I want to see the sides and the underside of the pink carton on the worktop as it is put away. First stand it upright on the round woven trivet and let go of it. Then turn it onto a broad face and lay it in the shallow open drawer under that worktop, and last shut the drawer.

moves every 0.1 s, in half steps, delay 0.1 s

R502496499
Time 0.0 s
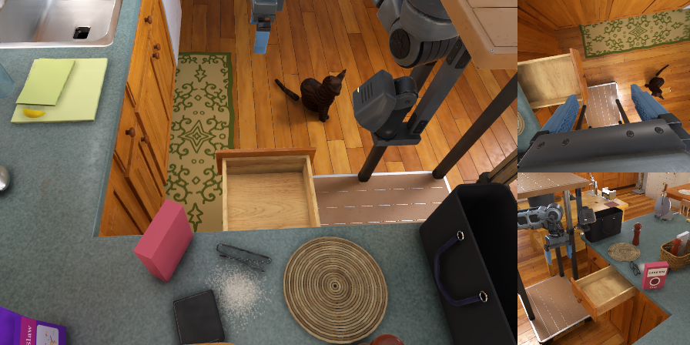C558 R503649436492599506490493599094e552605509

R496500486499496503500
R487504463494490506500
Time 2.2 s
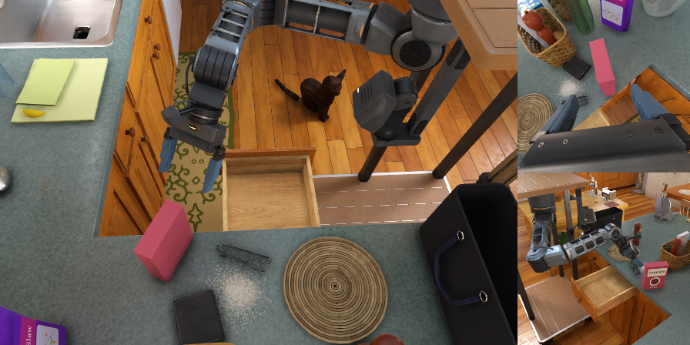C558 R466662337473575439409502542094e504637458

R491500473494492506500
R497498490
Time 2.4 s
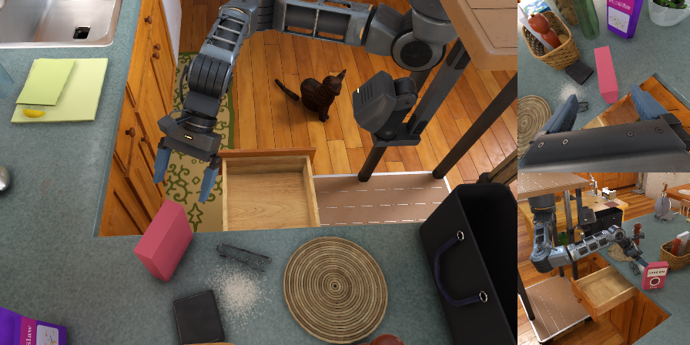C558 R464663332474572436407500538094e502639454

hold
hold
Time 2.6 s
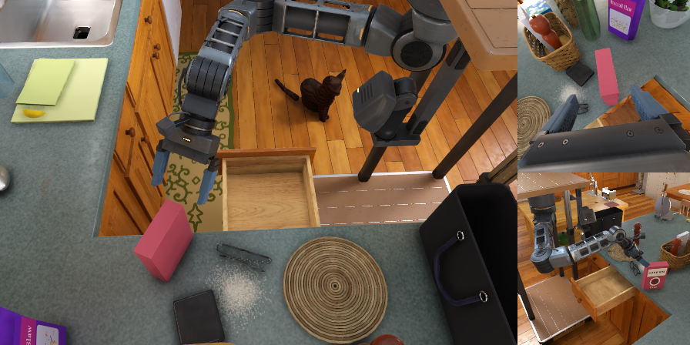C558 R464663332474572436407500538094e502639454

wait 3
R504494502
hold
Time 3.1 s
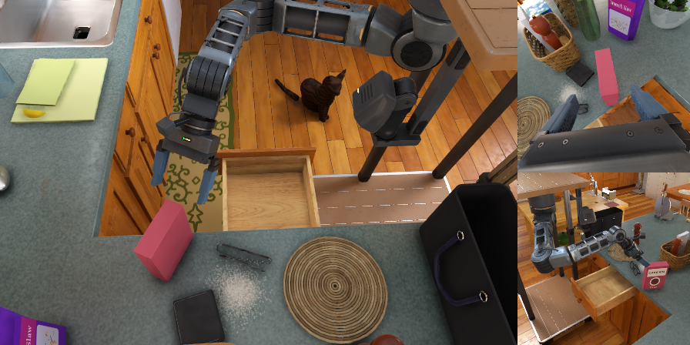C558 R464663332474572436407500538094e502639454

hold
R503496501
hold
R499498498
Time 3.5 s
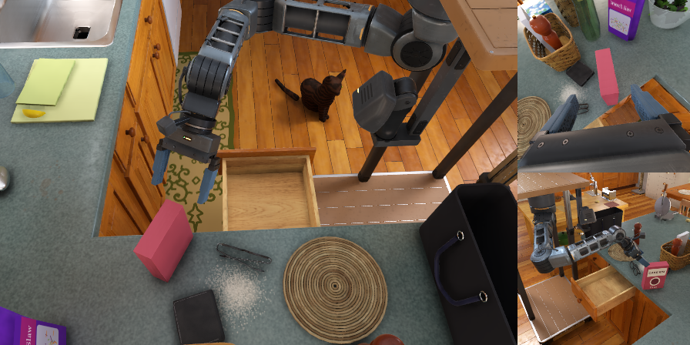C558 R465663332474572436407500538094e502639454

R488510488
R478524476
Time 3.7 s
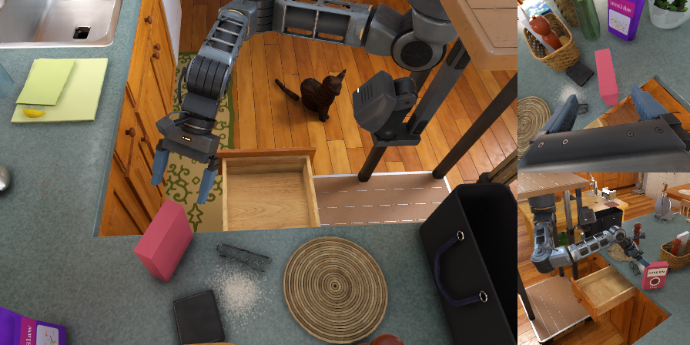C558 R464663331474572436407500538094e502639454

R475538461
R474550453
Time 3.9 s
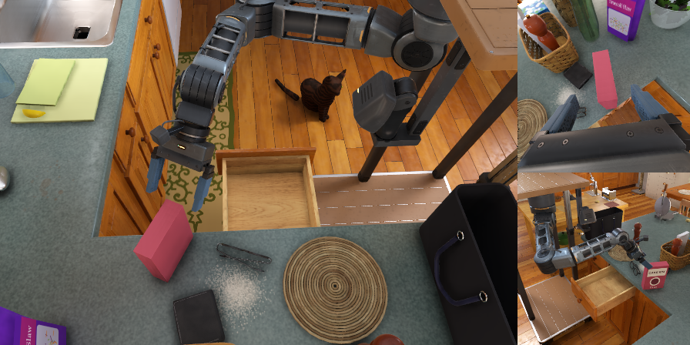C558 R460668326474572436407500538094e501642449

R477550453498500501500
R482544457
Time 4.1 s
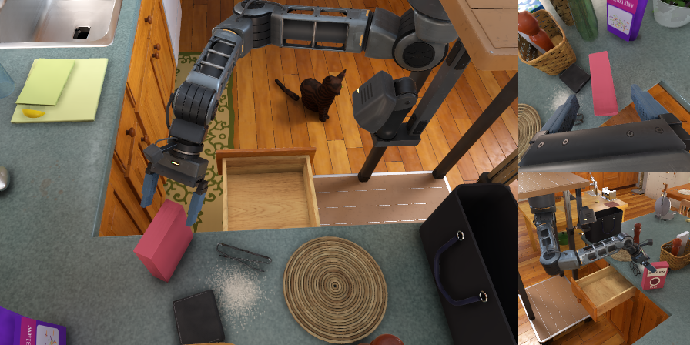C558 R458673322474572436407500538094e500644446

R488536465
R493524476
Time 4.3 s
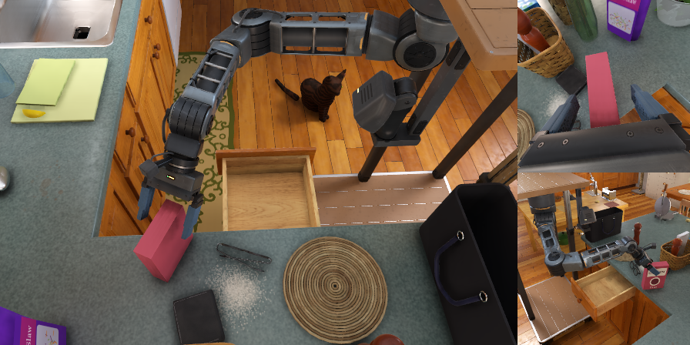C558 R456678318474572435407500537094e500647441

R497510490
R501500497
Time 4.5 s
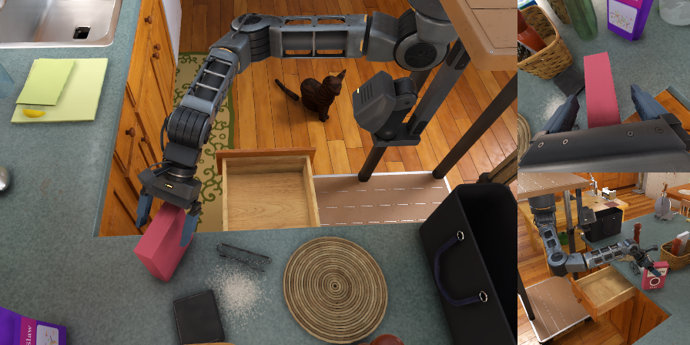C558 R455681316474572435407500537094e499649438

hold
R503496501500500500460
R503496501500500500460
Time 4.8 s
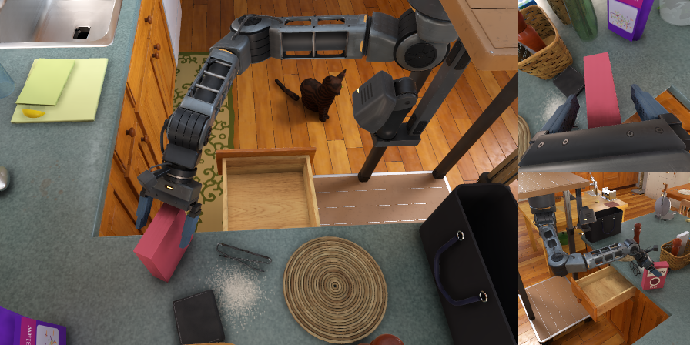C558 R455681315474572435407500538094e499649438

R503496501500500500460
hold
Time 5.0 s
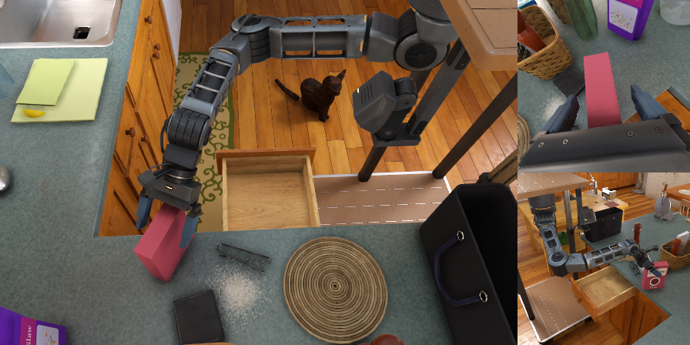C558 R455681315474572435407500538087e499649438

R501496502500500500460
R501496502500500500460
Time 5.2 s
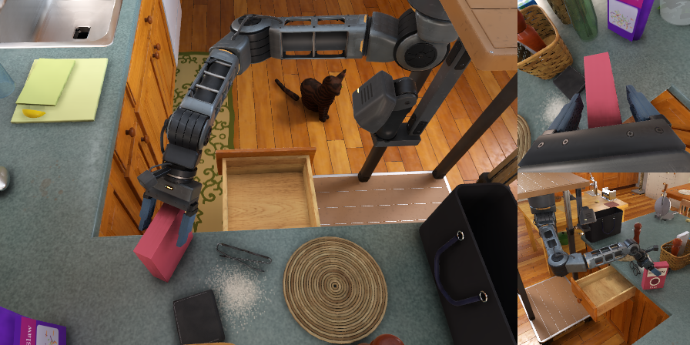C558 R455681315474572435407500537074e499649438

R503496501500500500460
R503496501500500500460
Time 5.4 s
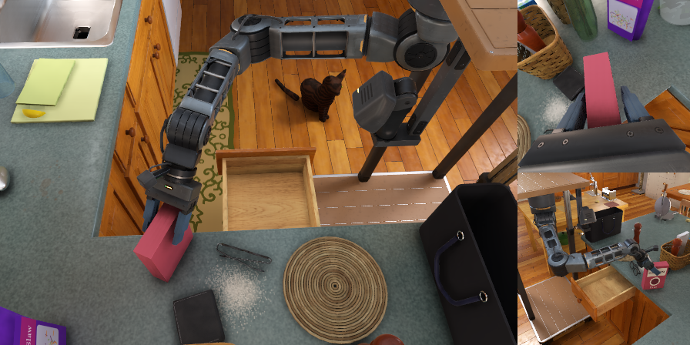C558 R455681315474572436407500538056e499649438

R503496501500500500460
R501496502500500500460
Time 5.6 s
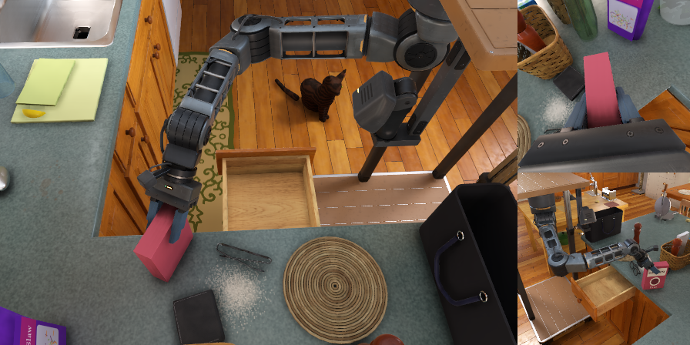C558 R455681315474572436407500538043e499649438

R503496501500500500490e499494498
R503496501500500500490e499494498
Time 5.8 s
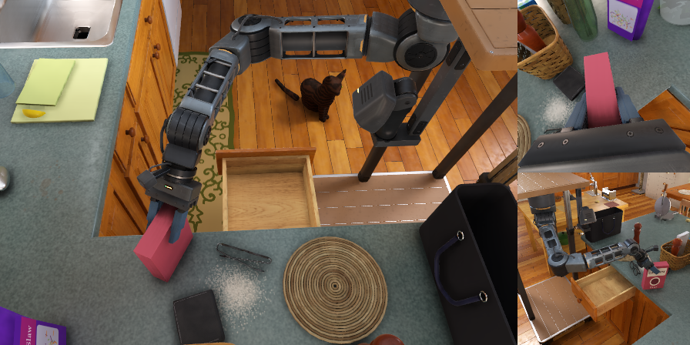C558 R455681315474572436407500538043e499649438

R503496501500500500490e500498500
hold
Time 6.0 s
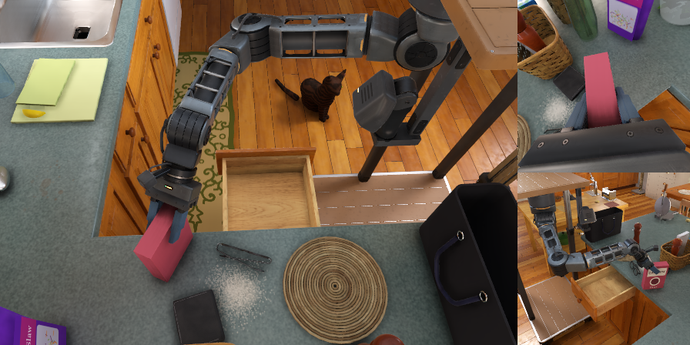C558 R455681315474572436407500538043e499648438

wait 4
R503468501
R504440500
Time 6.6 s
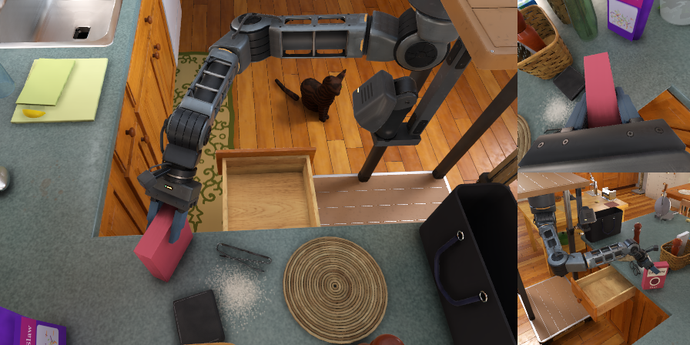C558 R455681315474572436407500538043e499648438

R517414497498496501500
R537404496499492503500e496450500
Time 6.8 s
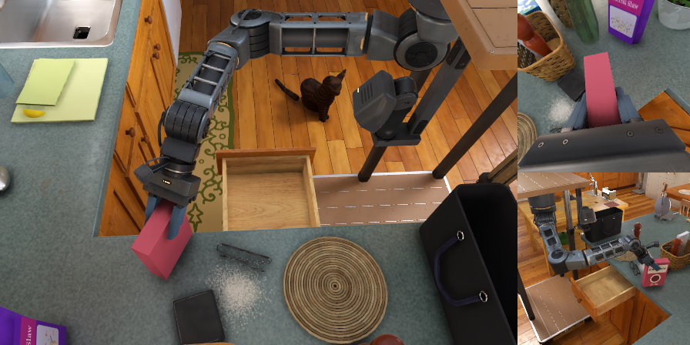C558 R456671315475572435407500536043e499643437

R569428491499486503500e498460504
R597464484498480501500e501486509
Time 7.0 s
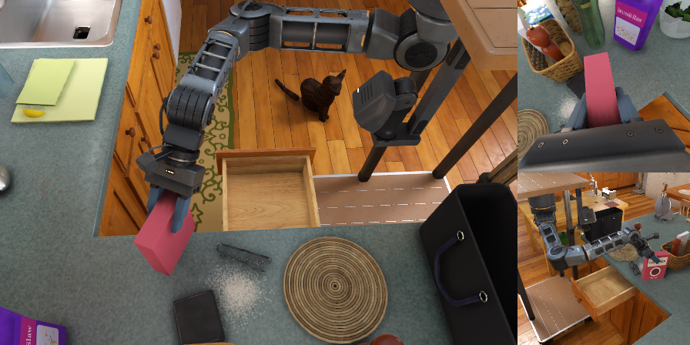C558 R463662314478572434405500532043e498638438

R610488481500476500500e501504506
R614496481500474500500e500506496
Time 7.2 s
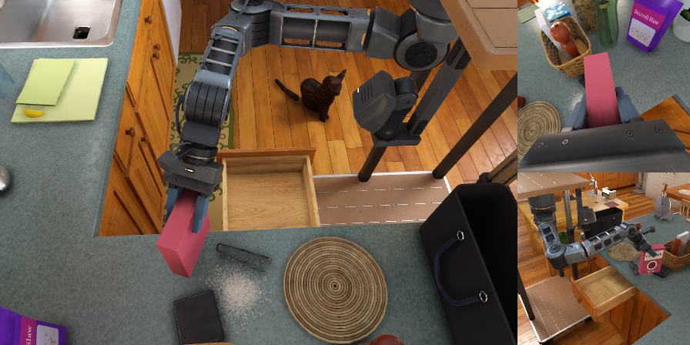C558 R475661312483572433403500524043e498638438

R616500480500474500500e500510496
R614502481500476500500e499508494
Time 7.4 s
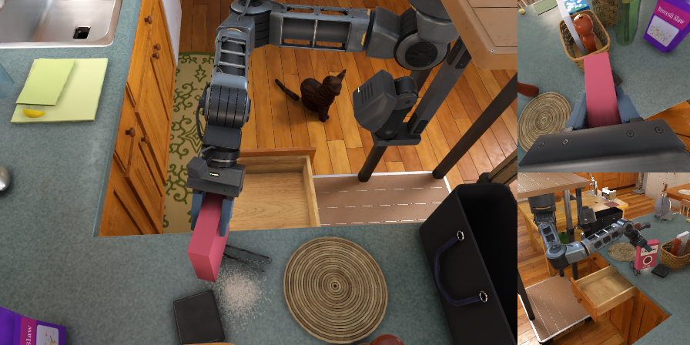C558 R488662310490572431401500514043e498639437

R615498483500476500500e498504485
R615500483500474500500e497506483
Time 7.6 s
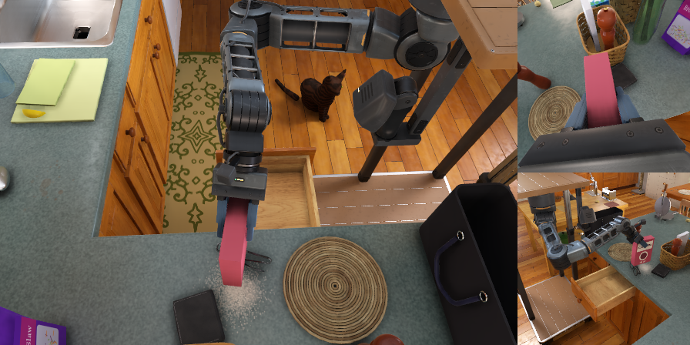C558 R497662308495572431400500507043e498639437

R615498483499474498500e497504476
R615500483500476500500e497504467
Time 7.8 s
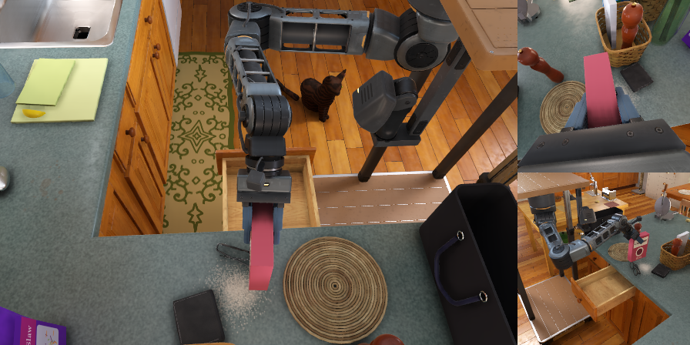C558 R510662306502572431400500497043e498639435

R615498483498476501500e497502464
R613500482500476500500e497502460
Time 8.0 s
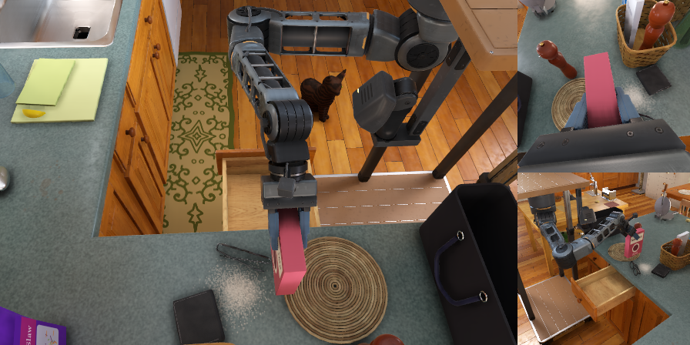C558 R525663304509572431401499486043e497639429

R614502484500476500500e499502452
R609512484500476500500e499508452
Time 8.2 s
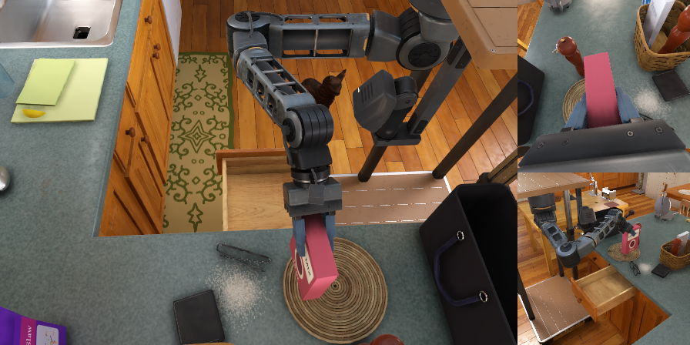C558 R538663302516572433403500477043e497639423

R593526489500478500500e503518454
R574538491500484500500e502528468
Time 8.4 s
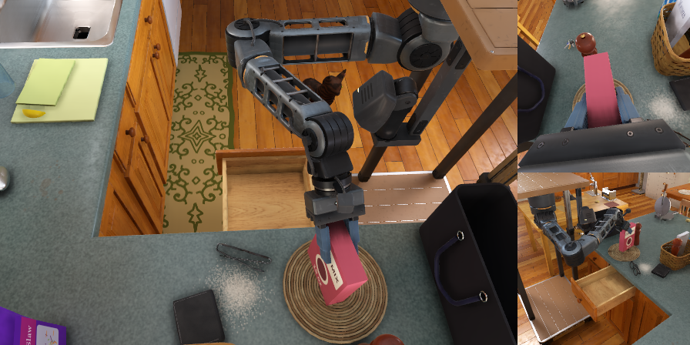C558 R546666301520572434404500470043e497640420

R541542494e505530481
R516538500499496498500e503530501
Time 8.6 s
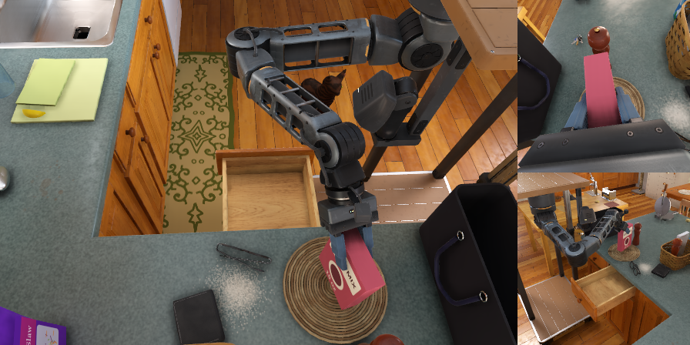C558 R553672299523572435406500466043e498644415

R504518502
R501502502
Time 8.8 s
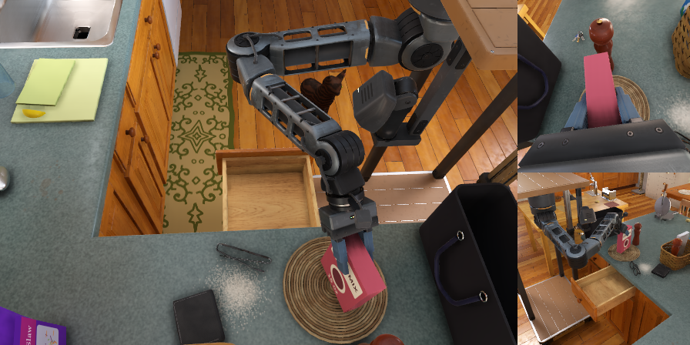C558 R554675299525572435406500465043e498646416

hold
hold
R502504503
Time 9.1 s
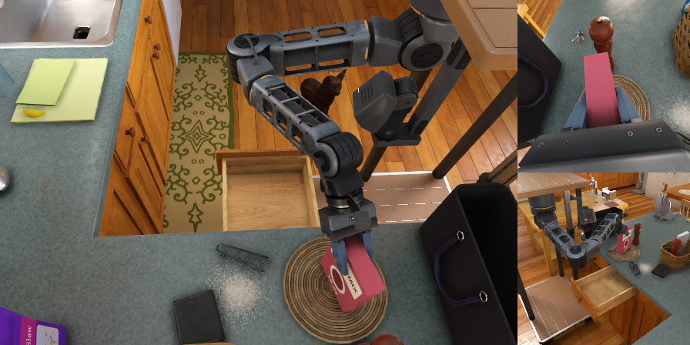C558 R554675299525572435406500465043e498647416

R502512503
R501514502
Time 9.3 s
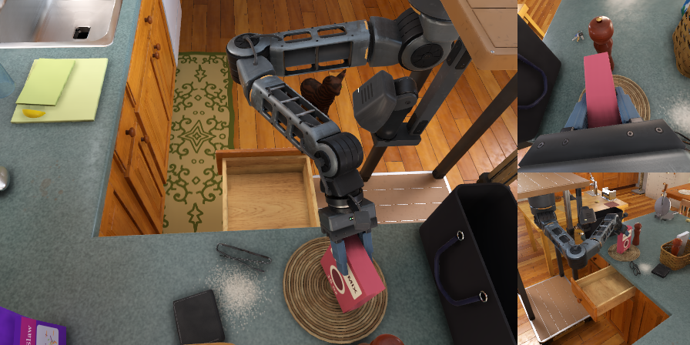C558 R554676299525572435406500465043e498647416

R501510502
R501504502
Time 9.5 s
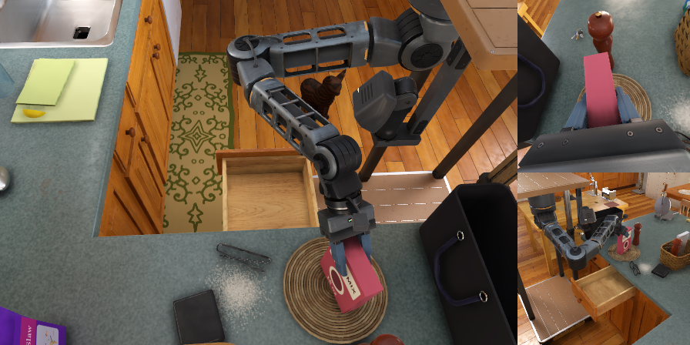C558 R554678299525572435406500465043e499649416

hold
hold
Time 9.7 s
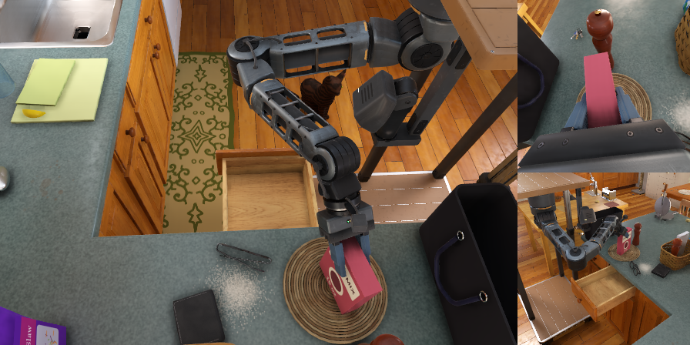C558 R554679299525572435406500465043e499649417

R503502501501500502540
R503502501501500502540
R501502502501500502540
R501502502501500502540
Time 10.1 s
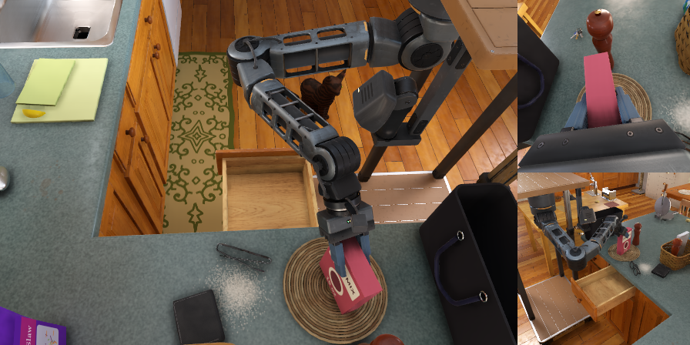C558 R554679299525572435406500465045e499649416

R503500501501500502540
R504498502500500500540
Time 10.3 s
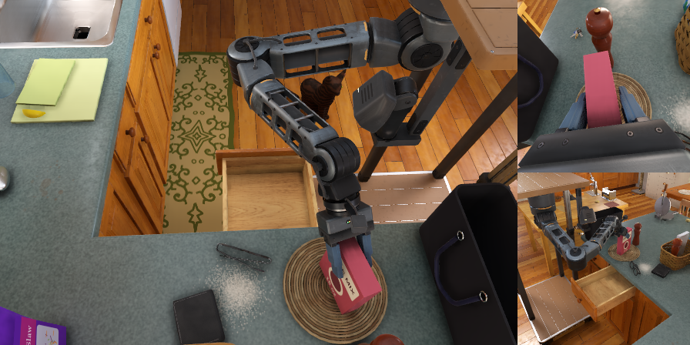C558 R554679299524572435406500465058e499650416

hold
hold
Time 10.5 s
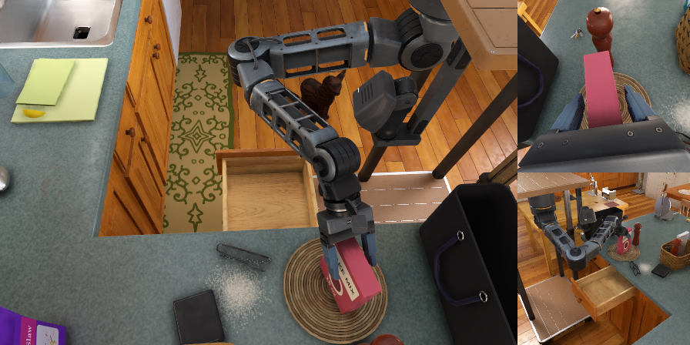C558 R554679299525572435406500465076e499650416

hold
hold
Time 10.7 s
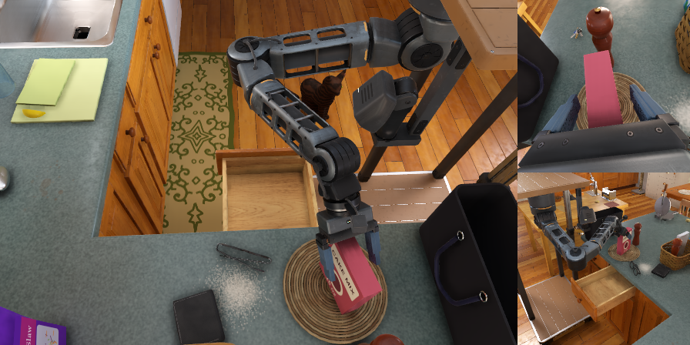C558 R554679299525572435406500465093e499650416

R500486504504500502500
R497470511512502505500
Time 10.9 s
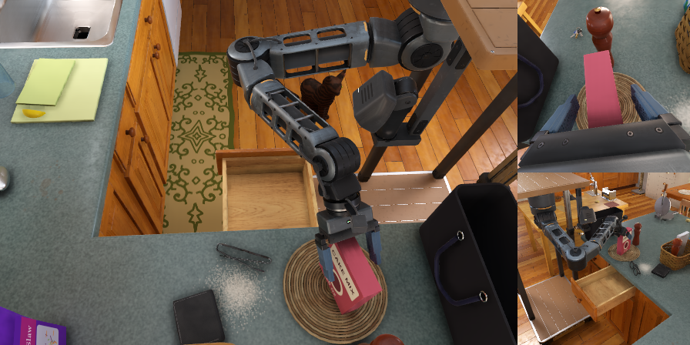C558 R554679300524572435406500465094e499650416

R495452519521502508500
R495434526529500510500
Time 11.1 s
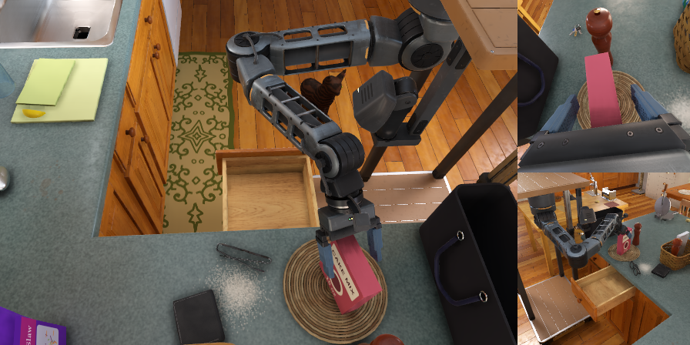C558 R553676301522576440406500465094e498645415

R496430528532500511500
R496432528530500512500e509400472
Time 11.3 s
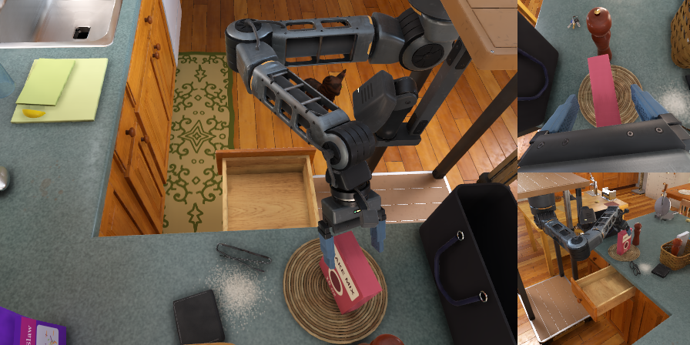C558 R552668304519584449406500465094e498635412

R495444524525500511500e511416479
R498456520518500508500
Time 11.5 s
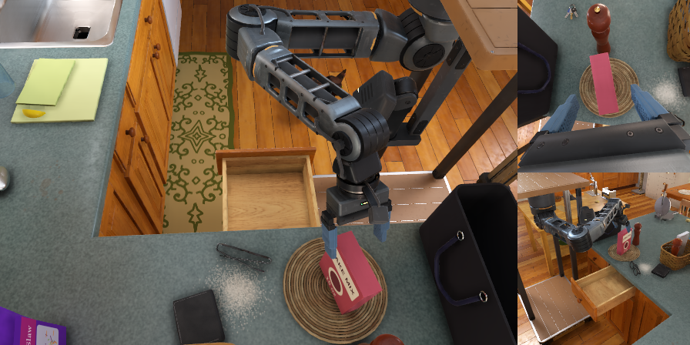C558 R551662307515590458406499466094e499624409

R500472512512500505500
hold
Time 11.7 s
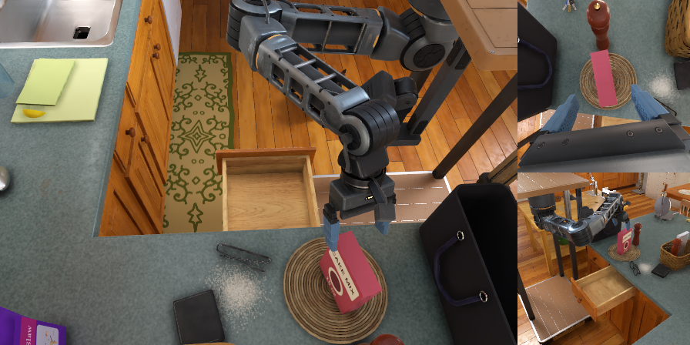C558 R551657309512593465406499466094e500615407

R501496502
hold
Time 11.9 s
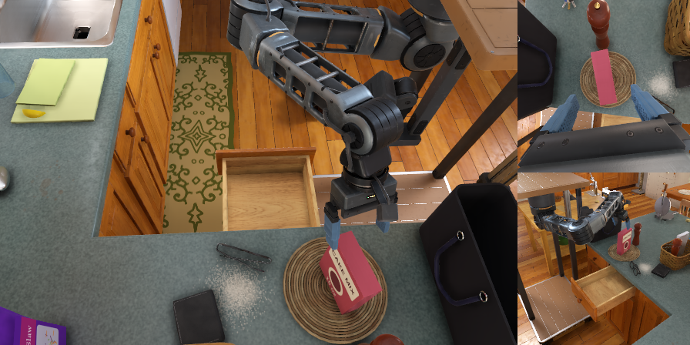C558 R550657309512593465406499465094e500615407

hold
R503516493
R505538485
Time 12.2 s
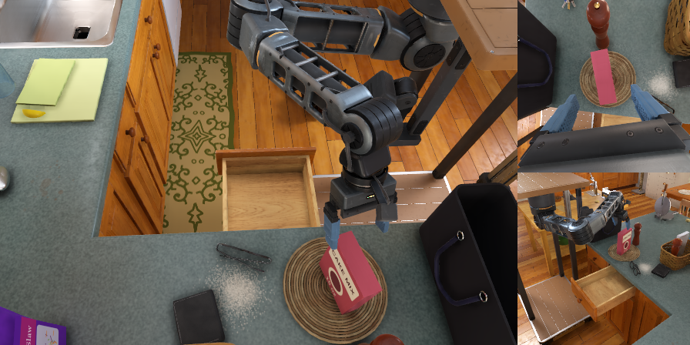C558 R550657309512593465406499465094e500615407

R507556477
R508564474499500498500e500536477
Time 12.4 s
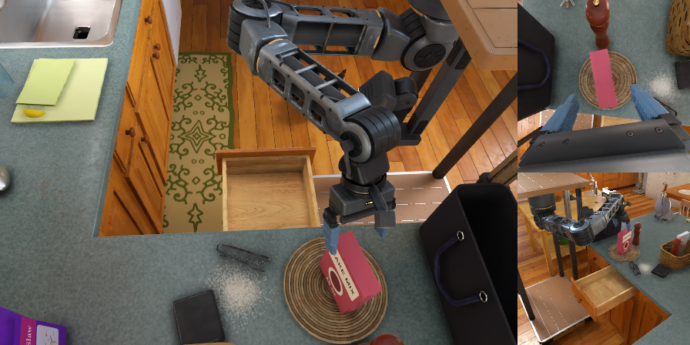C558 R551662307512593465406500465094e500618405

R508564474
R506556478
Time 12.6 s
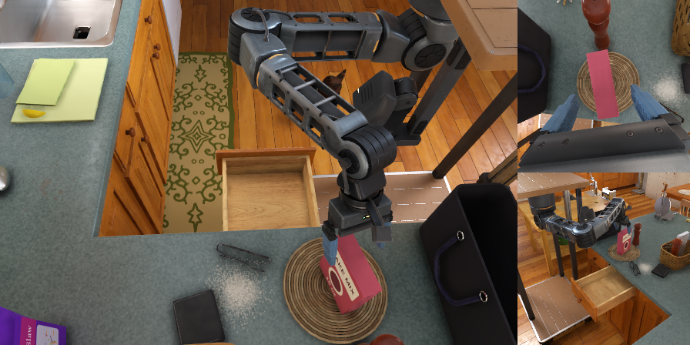C558 R552669304513593465406500465094e500622402

R506544483
R505530488
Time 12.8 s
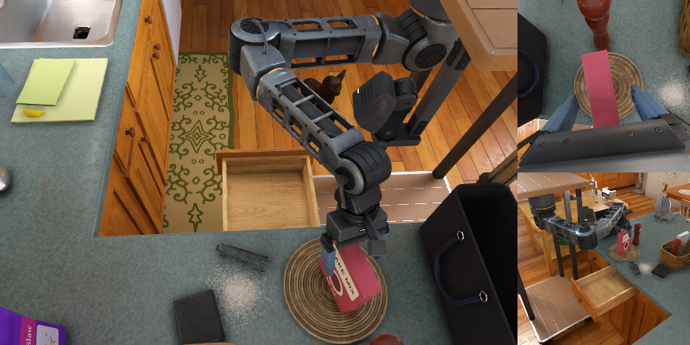C558 R552676301513593465406500465094e500626400

R504514495
hold
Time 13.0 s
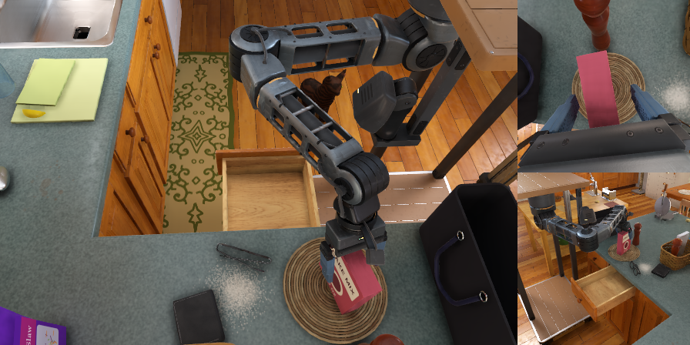C558 R553681300513593465406500465094e500629398

hold
R501496502500500500460
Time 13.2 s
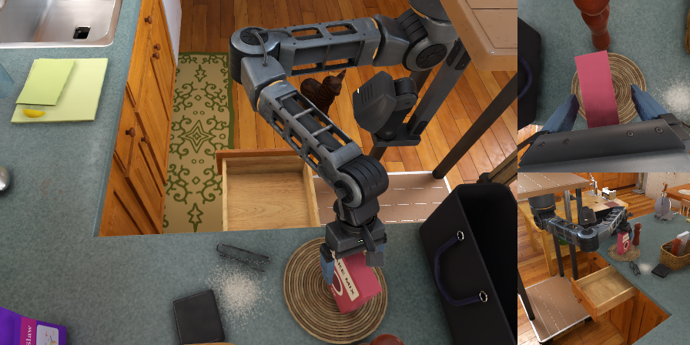C558 R553681299513593465406500465094e500629398

R501496502500500500460
R501496502500500500460
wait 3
